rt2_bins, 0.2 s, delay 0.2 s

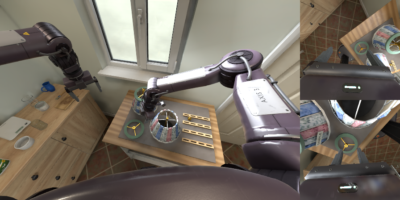R 455 -10 214, -1 20 -98, -97 -23 -4, 45. L 533 283 400, 0 0 -100, 49 -87 0, 110. Base. Camera 133 -7 806, 62 -7 -78, -11 -99 0

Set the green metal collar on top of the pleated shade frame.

0 128 139 121 122 114 185 151 128 128 128 128 128 128 0 128 128 128
